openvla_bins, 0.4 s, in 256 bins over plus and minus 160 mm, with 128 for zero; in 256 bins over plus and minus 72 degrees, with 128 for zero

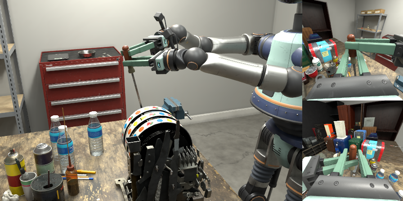R -74 -157 1014, -75 38 -54, -62 -14 77, 33. L -72 -128 1023, -89 -2 46, 42 -44 79, 22. Camera 1540, -2 -94 -35

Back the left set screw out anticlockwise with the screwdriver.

128 128 129 128 130 129 0 128 129 128 126 122 125 0
